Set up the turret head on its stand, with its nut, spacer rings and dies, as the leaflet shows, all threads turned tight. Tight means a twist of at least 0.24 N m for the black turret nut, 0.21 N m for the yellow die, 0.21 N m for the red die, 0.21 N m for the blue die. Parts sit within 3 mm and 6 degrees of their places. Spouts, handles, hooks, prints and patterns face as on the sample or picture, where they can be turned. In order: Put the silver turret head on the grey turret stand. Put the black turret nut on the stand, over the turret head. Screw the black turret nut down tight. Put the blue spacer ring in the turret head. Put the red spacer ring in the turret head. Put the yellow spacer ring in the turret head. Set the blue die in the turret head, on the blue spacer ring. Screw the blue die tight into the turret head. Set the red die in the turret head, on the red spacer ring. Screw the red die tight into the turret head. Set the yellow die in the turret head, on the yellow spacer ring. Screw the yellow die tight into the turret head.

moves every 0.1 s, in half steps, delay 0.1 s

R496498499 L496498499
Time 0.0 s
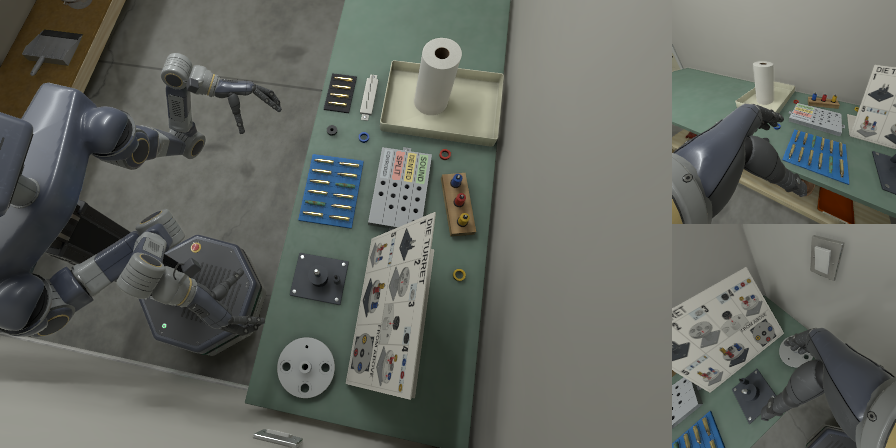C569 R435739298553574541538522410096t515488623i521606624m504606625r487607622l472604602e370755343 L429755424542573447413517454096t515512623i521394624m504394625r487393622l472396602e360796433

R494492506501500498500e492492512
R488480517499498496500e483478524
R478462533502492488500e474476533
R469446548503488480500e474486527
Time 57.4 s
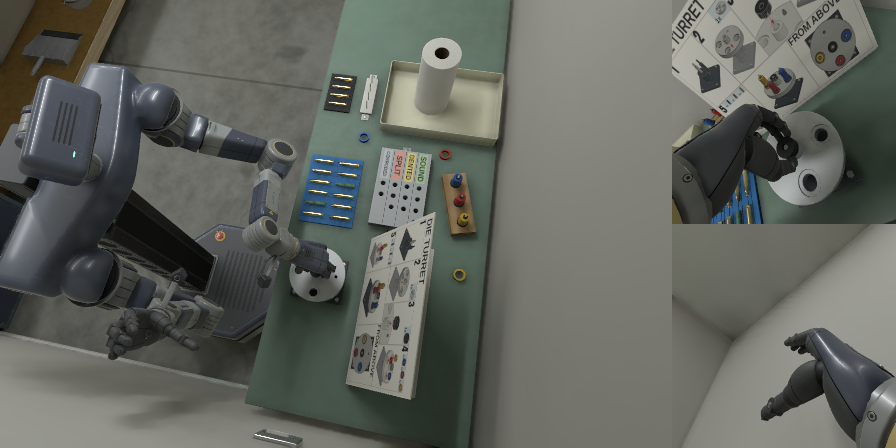C569 R417676271576450459449415509096t515488623i521606624m504606625r487607622l472604602e386801297 L466791326500600501404499530029t516475624i524431625m506431625r490460566l479461559e439773405

L499498502500594500500t502468488i498516496m500516494r500500497l501499497e499500559
L499498502497594501500t501472490i499514496m500515495r500500497
L500498500497594501500t500475492i499513497m500513496r500500497l500500498
L498498499500594500500t500480494i499509498m500510497r500500497l500500498
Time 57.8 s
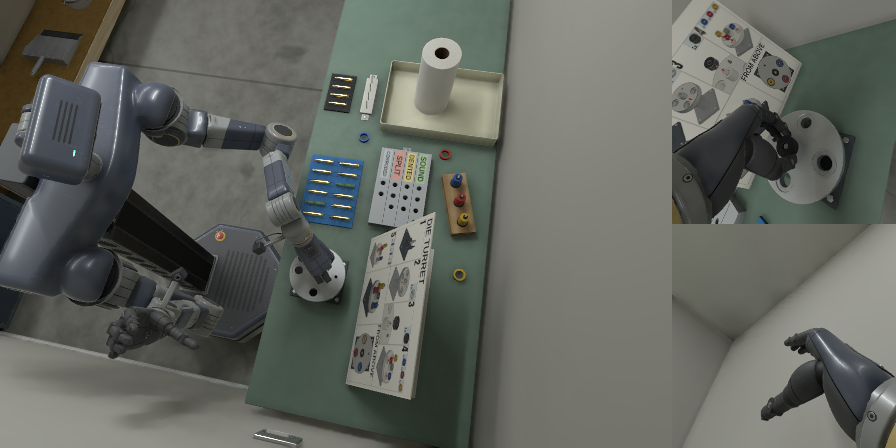C569 R417676271576450459449415509096t515488623i521606624m504606625r487607622l472604602e386801298 L466791326500600501447499585026t517473624i524432625m506433625r490460562l479460556e439773417

L497498501500594500500t499485496i499506499m501507498l500500498
L497500501499594502500t498490497i499504499m501505498r500499497l500499498
L497500501499594502500t498493498i499503499m500504498l500499498
L497498501498594499500t498495499i499502499m500503499
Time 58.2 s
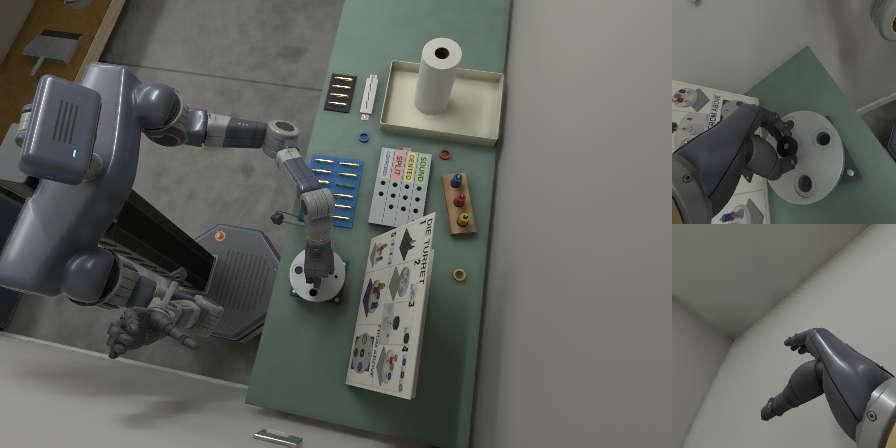C569 R417676271576450459449415509096t515488623i521606624m504606625r487607622l472604602e386801298 L466791326499600501516499599027t516474624i524432625m506432625r490459559l479460553e442768414

L497498501498592499500t499493499i499503500m500505499r499499499l500499499
L497498501498574499500t500488497i499506499m500507498
L497498501500552500500t501484496i499507498m500508497r499499499e510458453
L497498501500528500500i500507498m500508497r500499499
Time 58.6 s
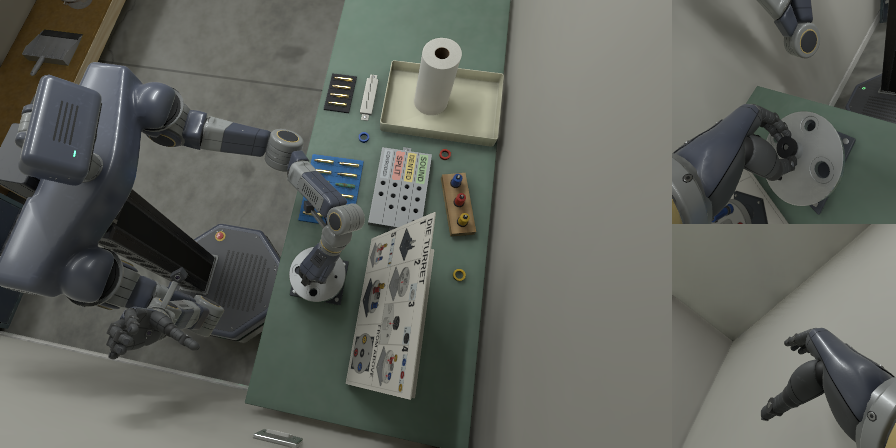C569 R417676271576450459449415509096t515488623i521606624m504606625r487607622l472604602e386801298 L466791326499600500573500569028t515475624i523432625m506432625r490458557l478458552e446759401

Lt500486497i500506499m500507498
Lr500499499l500500499
L497498501501500498500t500487497i499505499
L497498501501496498500t500491498i499504499m500505499
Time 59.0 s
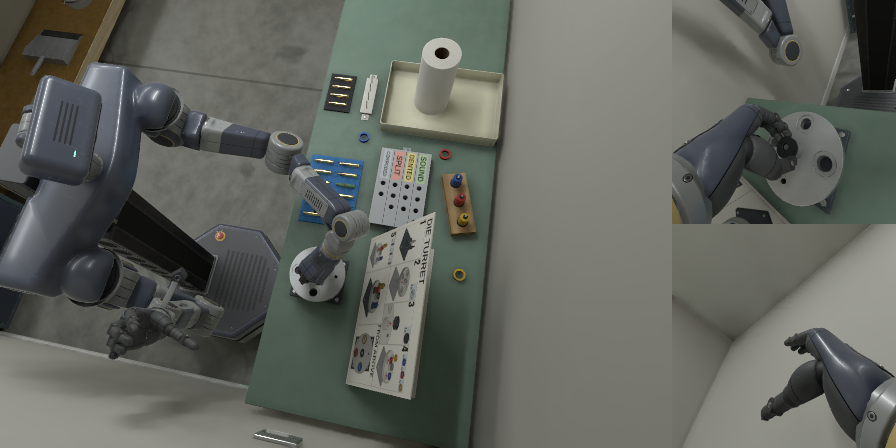C569 R417676271576450459449415509096t515488623i521606624m504606625r487607622l472604602e386801297 L466791326499600500581501559027t515474624i524433625m506433625r490457556l478458551e446756398

L497498501500478500500t500497499i500501499m500502499l500500501
L497498501500454500500t500501500i500499500m500499500r500500501
L499500502500424500500t500502500i500498500m500498500
L499500502500402500500t501502500i500496500m500496500
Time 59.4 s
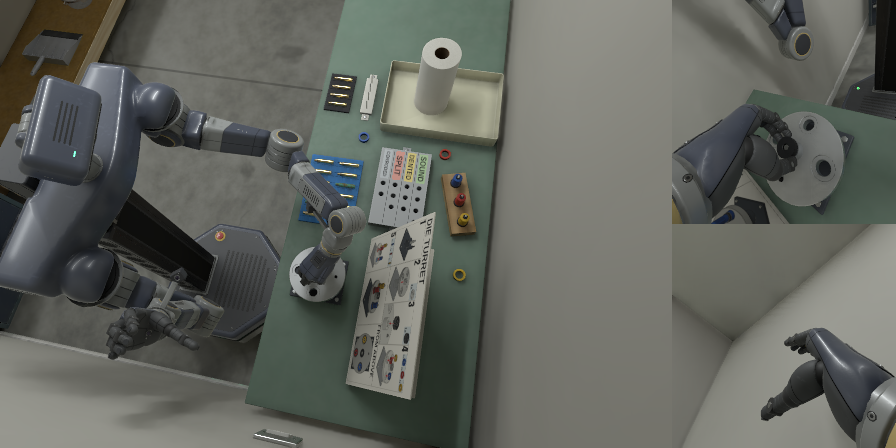C569 R417676271576450459449415509096t515488623i521606624m504606625r487607622l472604602e386801297 L466791326500600501569500572029t515476624i524432625m506432626r490457556l478458551e446759403

L497498503500394500500t501503500i500496500m500496500e478546571
L497498503500394500500m500496500r500501501
L496498501498396499500t500502500i500498500r500502504l501502503
L496498499498398499500r500500504l500501503e480532502
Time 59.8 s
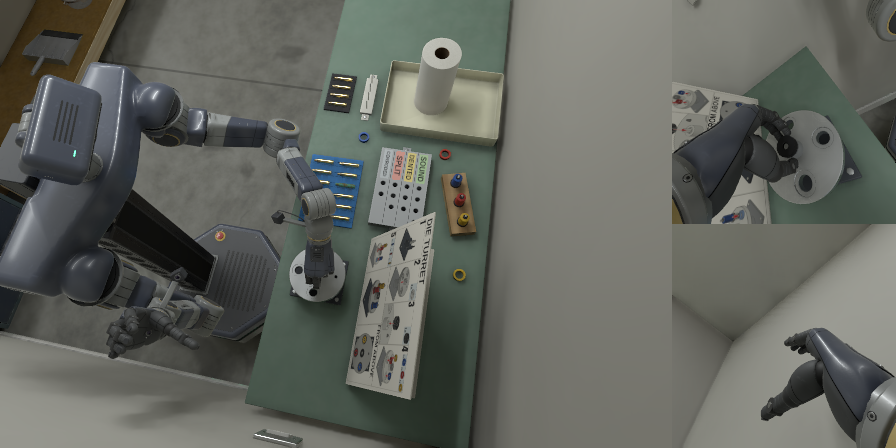C569 R417676271576450459449415509096t515488623i521606624m504606625r487607622l472604602e386801297 L466791326500600501498499600037t516479624i524428625m506427626r490457557l478458552e441769417

L498498499500396500500r500501504l501502505
L498498499500392500500r500500502l500500503
L498500499502390501500r500500502l500500503
L498500499503392499500t500498500i500502500m500503499r500501504l501501503
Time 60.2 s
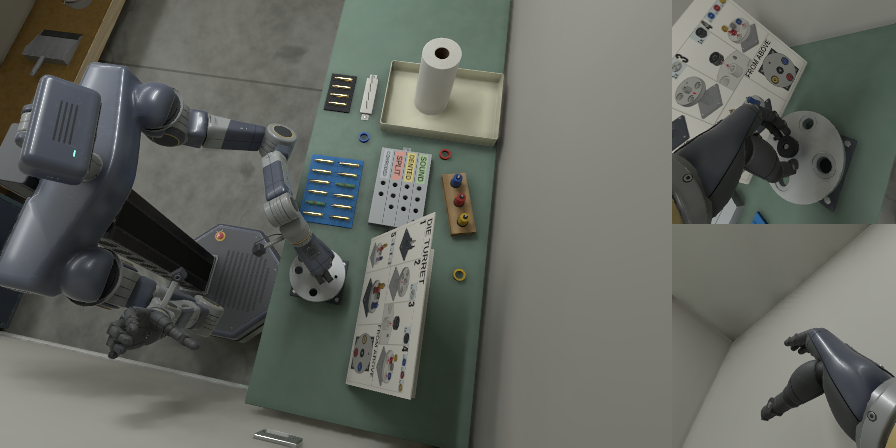C569 R417676271576450459449415509096t515488623i521606624m504606625r487607622l472604602e386801297 L466791326499600500427500569039t515480624i524427625m506426626r490459562l478460557e438775414

L500498500503408499500t500495500i500504500m500506499e504484425
L499498502503432499500i500504500m500505500
L497500503502480501500t499496500i500504500m500504500
L497500501500528500500t500493498i499502499m500502499
